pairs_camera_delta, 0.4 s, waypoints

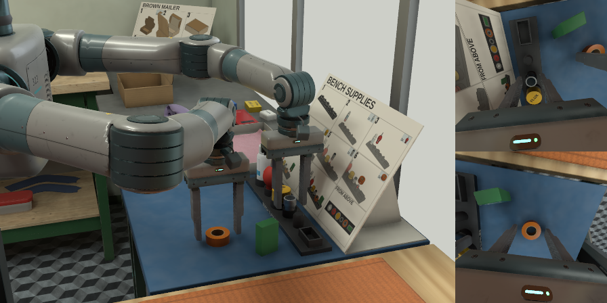R -21 168 1237, 1 92 38, -96 12 -25, 75. L 141 110 1307, 1 92 38, -96 12 -26, 49. Base. Camera 656, -2 -92 -38

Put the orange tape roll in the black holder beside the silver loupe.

R: position x=+0 y=+10 z=+4 rotation rx=+0.0 ry=+0.0 rz=+0.2 | L: position x=-1 y=-36 z=-14 rotation rx=-0.1 ry=+0.0 rz=-0.1 | base forward=+0 left=+0 turn_left=+0.0
